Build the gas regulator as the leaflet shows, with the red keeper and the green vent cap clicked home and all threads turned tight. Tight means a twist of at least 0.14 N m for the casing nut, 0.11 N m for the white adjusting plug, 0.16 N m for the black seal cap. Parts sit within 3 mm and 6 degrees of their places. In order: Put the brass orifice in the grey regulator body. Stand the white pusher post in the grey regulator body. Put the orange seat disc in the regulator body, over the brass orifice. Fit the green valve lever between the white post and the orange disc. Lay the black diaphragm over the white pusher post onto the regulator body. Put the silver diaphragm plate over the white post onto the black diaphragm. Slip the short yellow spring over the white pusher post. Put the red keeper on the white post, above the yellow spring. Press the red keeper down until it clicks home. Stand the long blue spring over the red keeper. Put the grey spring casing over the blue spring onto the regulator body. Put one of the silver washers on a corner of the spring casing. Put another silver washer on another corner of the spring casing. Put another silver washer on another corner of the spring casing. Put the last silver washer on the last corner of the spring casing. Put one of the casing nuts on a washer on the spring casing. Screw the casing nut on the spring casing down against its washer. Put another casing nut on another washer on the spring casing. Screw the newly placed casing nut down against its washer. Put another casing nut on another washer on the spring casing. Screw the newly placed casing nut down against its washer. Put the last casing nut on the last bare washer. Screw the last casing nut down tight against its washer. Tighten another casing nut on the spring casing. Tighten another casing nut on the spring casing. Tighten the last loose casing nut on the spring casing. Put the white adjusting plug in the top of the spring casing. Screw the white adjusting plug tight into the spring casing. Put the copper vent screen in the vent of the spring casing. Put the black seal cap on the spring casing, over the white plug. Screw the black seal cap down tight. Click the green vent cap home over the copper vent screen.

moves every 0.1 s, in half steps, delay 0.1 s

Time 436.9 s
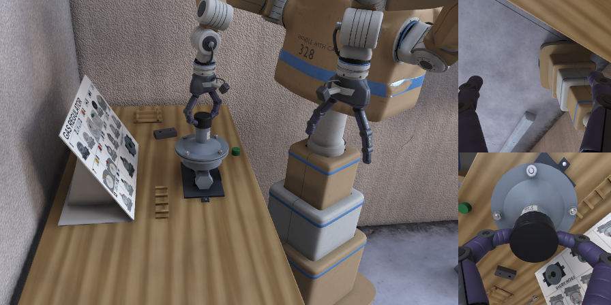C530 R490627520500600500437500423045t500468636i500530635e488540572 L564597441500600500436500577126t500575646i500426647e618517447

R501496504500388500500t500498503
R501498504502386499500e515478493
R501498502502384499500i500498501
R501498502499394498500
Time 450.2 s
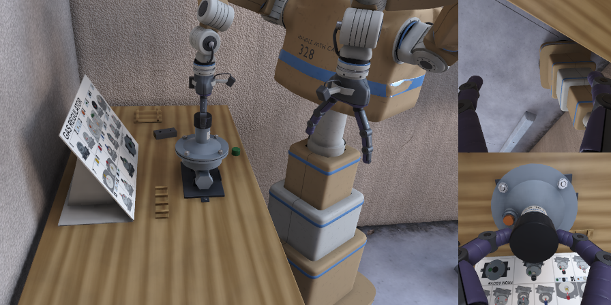C530 R490627520501600500501500400045t500469636i500530639e490536571 L564597441500600500436500577126t500575646i500426647e618517447

R501496504501550502500
R501496504501550502500
R501496504500550500500
R501496504500548500500
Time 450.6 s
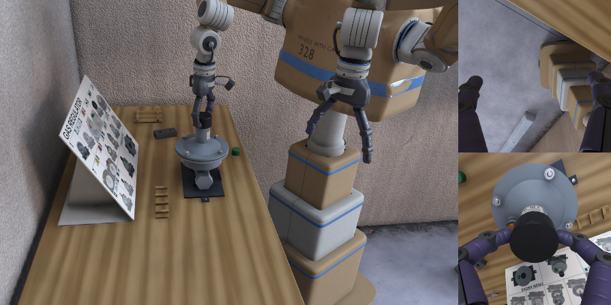C530 R490627520500600500463500407045t500469636i500530639e489539572 L564597441500600500437500577126t500575646i500426647e618517447

R501496504500548500500e502504496
R501494504500546500500
R501494504500530500500
hold
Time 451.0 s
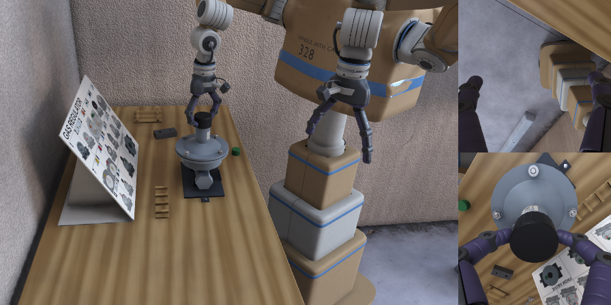C530 R490627520500600500433500426045t500469636i500530639e488540572 L564597441500600500436500577126t500575646i500426647e618517447

hold
R503496503500496500500t500517494i500473490
R503496503500486500500t500506499i500490498
R501496504502448499500t500500501i500500501
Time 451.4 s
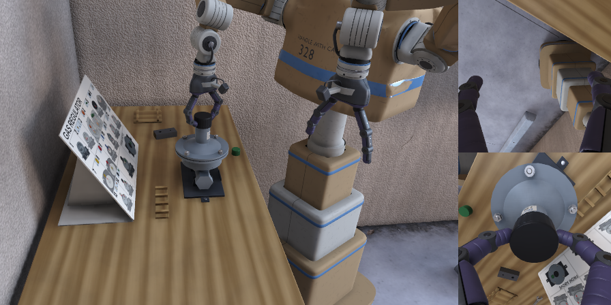C530 R490627520500600500431500428045t500469636i500530639e488540572 L564597441500600500437500577126t500575646i500426647e618517447

R502496506502408499500
R501496504500390500500t500501500e512478495
R501498504500386500500
R501498504500384500500
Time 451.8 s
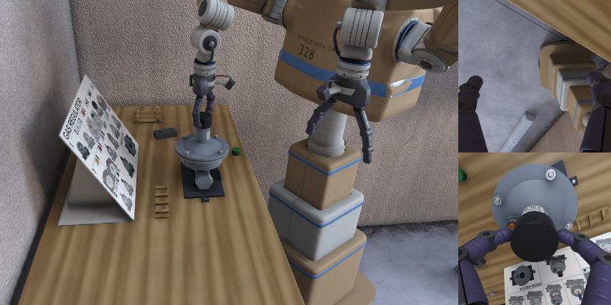C530 R490627520500600500480500402049t500467638i500533640e489537571 L564597441500600500437500577126t500575646i500426647e618517447

R500498503499396498500i500497500
R501498502500434500500i500496500
Rt500502499
Ri500495499
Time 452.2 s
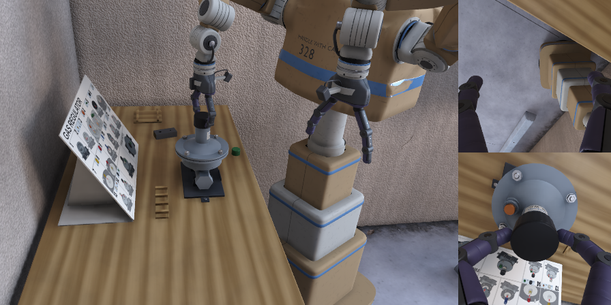C530 R490627520500600500550500413049t500467638i500532640e491534571 L564597441500600500436500577126t500575646i500426647e618517447

Rt500503499
R501498504
Rt500504499i500495499
R501498504500498500500t500497510i500505508
R501498504500496500500t500491512i500510509
R500498503500494500500t500489510i500512507
